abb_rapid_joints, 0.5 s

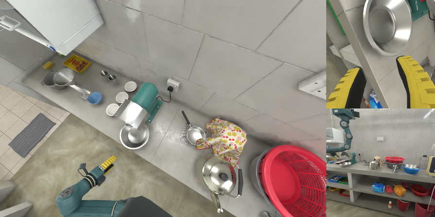R joints -121 -17 20 81 -33 -107 32, 44 260 209, 64 -4 -77, 76 -5 64, 50. Torso joints 668. Base. Camera 248 28 939, 31 18 -93, 50 -87 0
MoveAbsJ [-121.4,-17.3,19.5,81.5,-33.3,-106.5,32.1], vmax, fine, tool0;
g_MoveTo 50.1;
Set_torso [667.5];
Set_base [0.0,0.0,0.0];

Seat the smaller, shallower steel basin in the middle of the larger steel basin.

g_MoveTo 49.4;
Set_base [0.3,9.9,0.0];
